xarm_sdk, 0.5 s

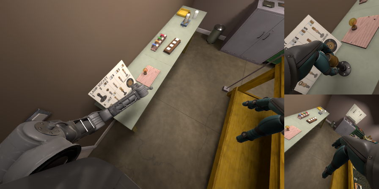R 421 -184 1466, 0 0 -100, 100 0 0, 96, tips 15 -12 123, 21 106 124, 4 106 125, -13 107 122. L 505 292 983, -1 0 -100, -42 -91 1, 51, tips 15 -14 124, 24 -80 125, 6 -80 126, -10 -40 66. Base. Camera 210 35 1747, 35 24 -91, 57 -82 0
right.set_servo_cartesian([420.9, -184.5, 1466.5, -180.0, 0.0, 90.0])
right.set_gripper_position(850)
right.move_thumb(14.9, -12.0, 123.1)
right.move_index(21.1, 105.7, 124.2)
right.move_middle(3.9, 106.3, 125.3)
right.move_ring(-12.6, 106.7, 121.6)
left.set_servo_cartesian([505.2, 292.1, 983.3, 179.7, 0.8, -25.1])
left.set_gripper_position(456)
left.move_thumb(15.3, -13.5, 124.3)
left.move_index(24.2, -79.7, 125.2)
left.move_middle(6.4, -80.2, 125.5)
left.move_ring(-9.9, -40.4, 65.6)
base.move(0.0, 0.0, 0.0)

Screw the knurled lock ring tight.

right.set_servo_cartesian([420.9, -184.5, 1466.6, -179.9, 0.0, 90.0])
left.set_servo_cartesian([506.2, 292.6, 983.4, 179.8, 0.5, -48.6])
left.set_gripper_position(341)
left.move_thumb(14.9, -20.1, 124.4)
left.move_index(23.6, -76.6, 125.3)
left.move_middle(6.3, -72.5, 125.2)
left.move_ring(-9.8, -40.4, 65.1)
base.move(-0.1, 0.0, 0.0)
